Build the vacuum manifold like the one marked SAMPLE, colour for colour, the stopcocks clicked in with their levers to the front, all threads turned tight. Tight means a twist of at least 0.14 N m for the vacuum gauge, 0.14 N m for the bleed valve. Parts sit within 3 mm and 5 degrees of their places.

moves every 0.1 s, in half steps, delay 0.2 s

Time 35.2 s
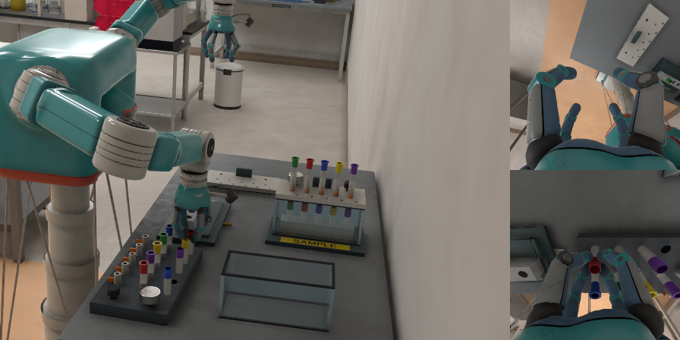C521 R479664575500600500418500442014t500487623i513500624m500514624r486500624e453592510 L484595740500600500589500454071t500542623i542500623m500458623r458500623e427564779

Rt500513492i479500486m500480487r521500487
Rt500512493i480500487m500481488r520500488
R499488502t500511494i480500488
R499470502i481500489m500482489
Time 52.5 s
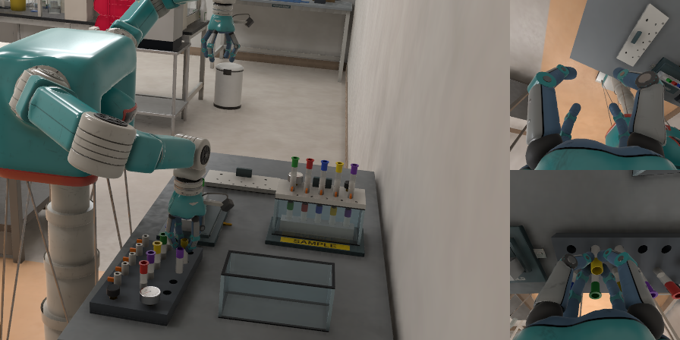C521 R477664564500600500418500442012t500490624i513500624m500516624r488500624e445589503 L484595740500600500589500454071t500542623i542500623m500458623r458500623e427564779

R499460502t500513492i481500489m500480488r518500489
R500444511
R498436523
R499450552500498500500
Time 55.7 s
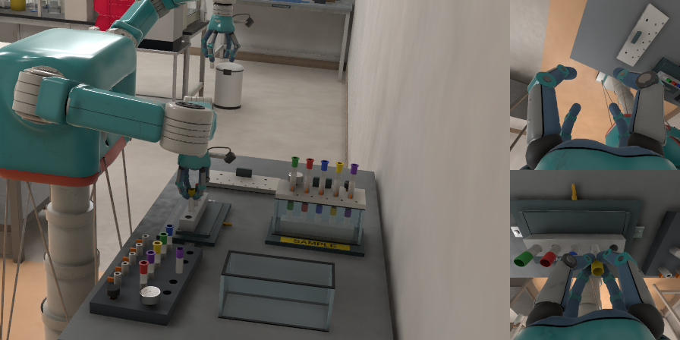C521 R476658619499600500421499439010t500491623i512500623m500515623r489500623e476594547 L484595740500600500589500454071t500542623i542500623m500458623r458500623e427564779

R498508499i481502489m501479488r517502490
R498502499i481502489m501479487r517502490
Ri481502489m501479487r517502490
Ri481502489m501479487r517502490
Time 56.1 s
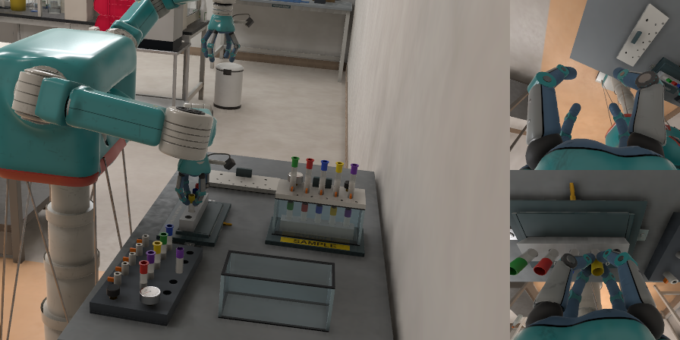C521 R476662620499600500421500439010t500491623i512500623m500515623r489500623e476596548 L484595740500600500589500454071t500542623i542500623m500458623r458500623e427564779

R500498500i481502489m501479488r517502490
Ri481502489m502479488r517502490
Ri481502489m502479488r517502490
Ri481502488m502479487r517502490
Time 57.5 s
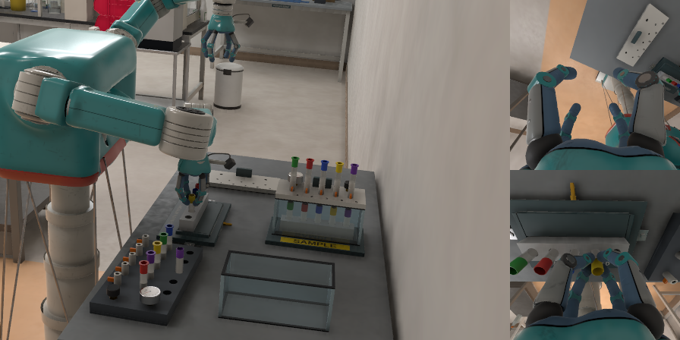C521 R476662620499600500421500438013t500490623i514500623m500516624r488500623e476596548 L484595740500600500589500454071t500542623i542500623m500458623r458500623e427564779

Rt500490500i508500500m500508500r492500500
R500486500i507500500m500506500r492500500
R499468502i504500500m500502500r494500500
R500448496t500498500r497500500
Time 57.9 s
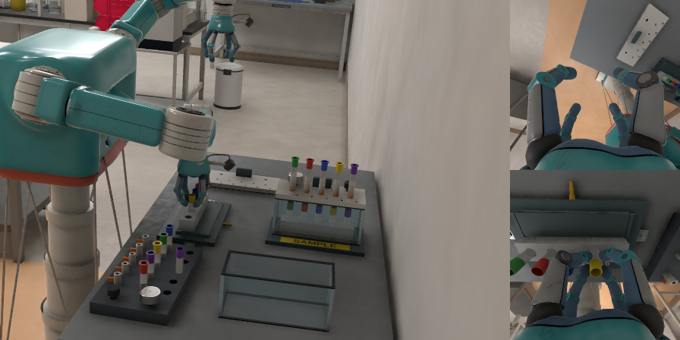C521 R476662619499600500421499438024t500483623i518500623m500520623r483500623e476596548 L484595740500600500589500454071t500542623i542500623m500458623r458500623e427564779

R499436488500502500500m500499500
R497438463
R497454433
R497474409500502500500
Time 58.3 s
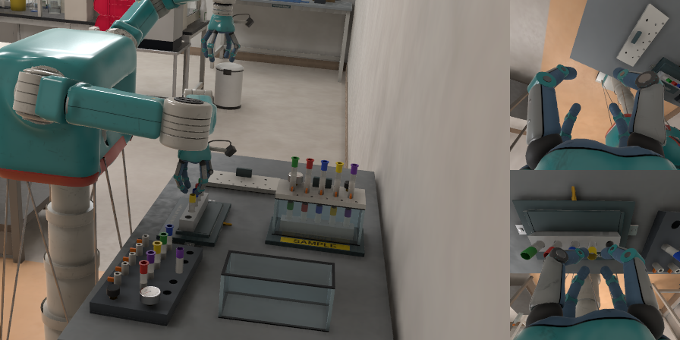C521 R476651617499600500421500439029t500479623i521500623m500521623r479500623e475591546 L484595740500600500589500454071t500542623i542500623m500458623r458500623e427564779

R497494400
R495506399
R497508400500502500500
R497508400
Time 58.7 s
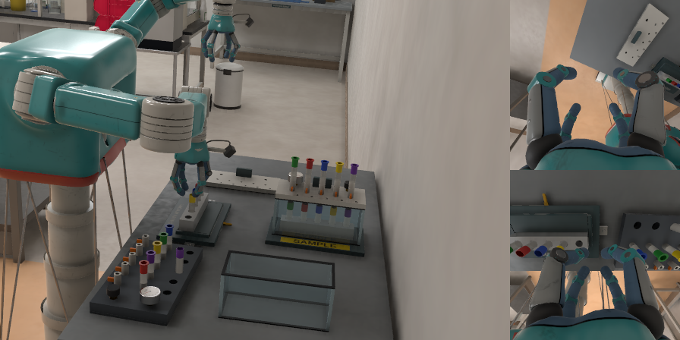C521 R476647598500600500420500440029t500479623i521500623m500521623r479500623e468586529 L484595740500600500589500454071t500542623i542500623m500458623r458500623e427564779

R497508400
R497508400498502499500
R497508400e421480438
R497510404
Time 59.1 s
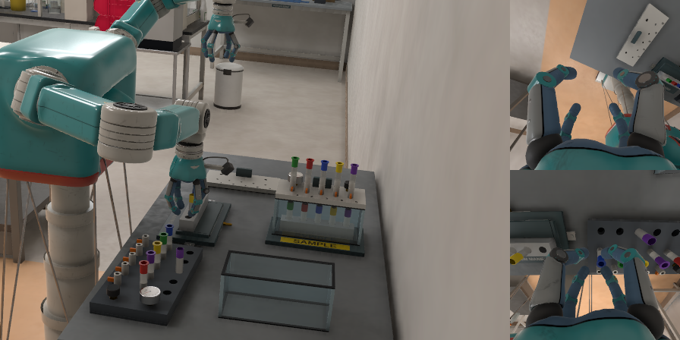C521 R475650576500600500420500440029t500479623i521500623m500521623r479500623e454585510 L484595740500600500589500454071t500542623i542500623m500458623r458500623e427564779

R497512415500502500500
R496516435
R498516460
R499512482
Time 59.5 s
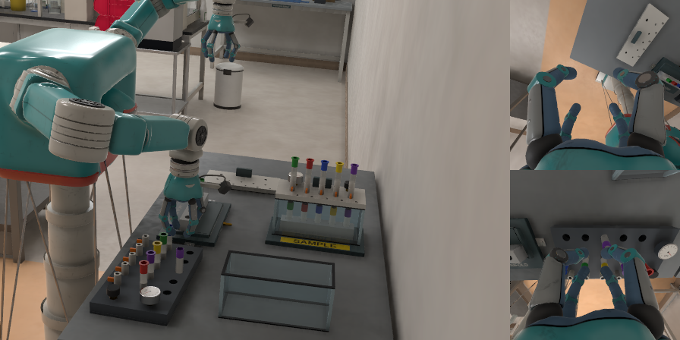C521 R475653557500600500419500442029t500479623i521500623m500521623r479500623e437582499 L484595740500600500589500454071t500542623i542500623m500458623r458500623e427564779

hold
R498500499
hold
hold
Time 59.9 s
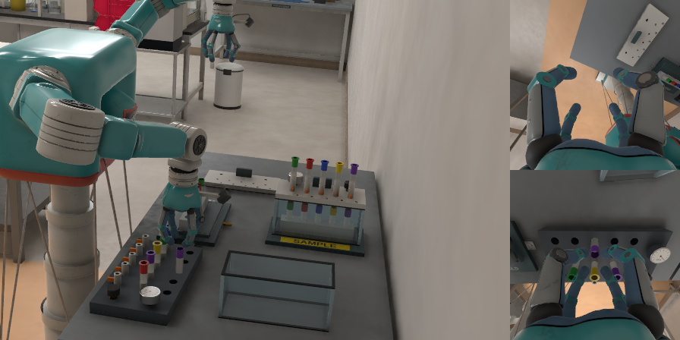C521 R475655553500600500419500442029t500479623i521500623m500521623r479500623e433582497 L484595740500600500589500454071t500542623i542500623m500458623r458500623e427564779

R499500502
R499520502
R501540503
R500542500
R500534500
R500518500
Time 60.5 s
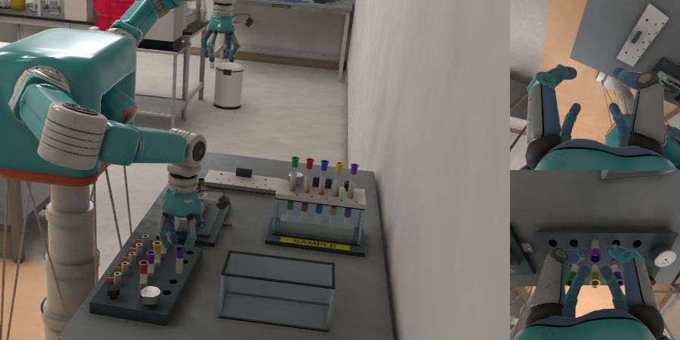C521 R475660554500600500419500442029t500479623i521500623m500521623r479500623e434585497 L484595740500600500589500454071t500542623i542500623m500458623r458500623e427564779

hold
hold
hold
Rt500505500i496500500m500495500r504500500
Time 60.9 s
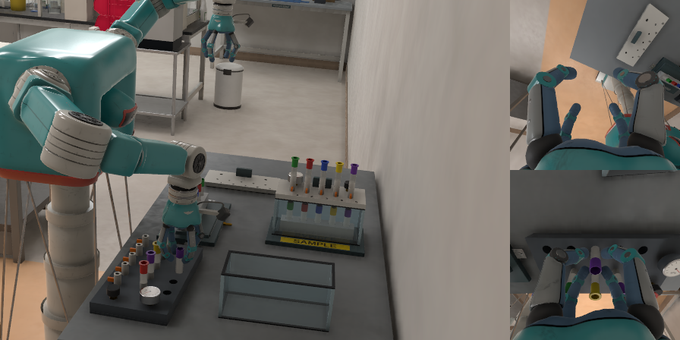C521 R475665554500600500419500442029t500479623i521500623m500521623r479500623e435588497 L484595740500600500589500454071t500542623i542500623m500458623r458500623e427564779

hold
R497498501t500505500i496500500m500495500r504500500
Rt500505500i496500500m500495500r504500500
Rt500505500i496500500m500495500r504500500
Rt500505500i496500500m500495500r504500500
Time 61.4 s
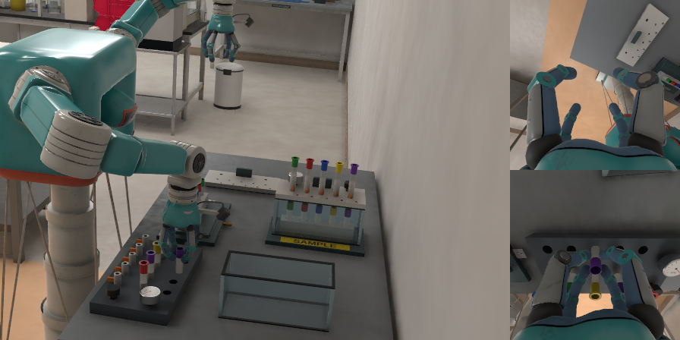C521 R475665554500600500419500442019t500484623i517500623m500517623r482500623e435588497 L484595740500600500589500454071t500542623i542500623m500458623r458500623e427564779

Rt500505500i495500500m500495500r505500500
Rt500500499i495500500m500500499r505500500
Rt500499499i501500500r505500500
Rt500505498i495500498m500493497r504500498
Rt500511495i488500493m500485493r511500493
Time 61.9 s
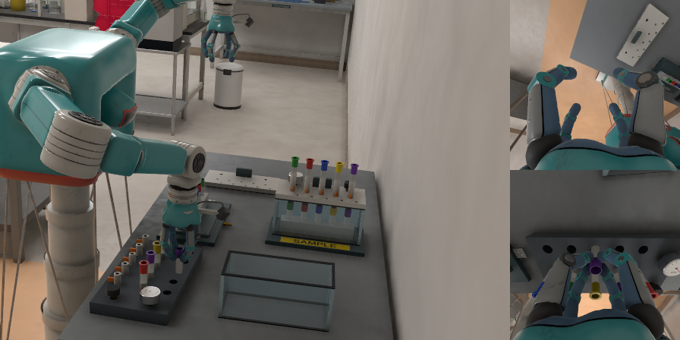C521 R475665554500600500419500442014t500487624i514500624m500515624r487500624e435588497 L484595740500600500589500454071t500542623i542500623m500458623r458500623e427564779

Rt500515493i480500489m500479489r517500489
R500488500t500513493i481500489r516500490
R500468500i482500490
R499448506r514500492
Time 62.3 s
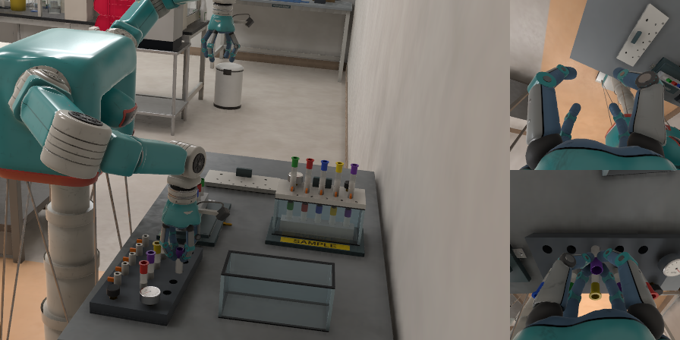C521 R475665554500600500419500442010t500490623i513500623m500513623r489500622e435588497 L484595740500600500589500454071t500542623i542500623m500458623r458500623e427564779

R498432519
R500426539e522468514
R500428564e544470529
R499440585500498500500
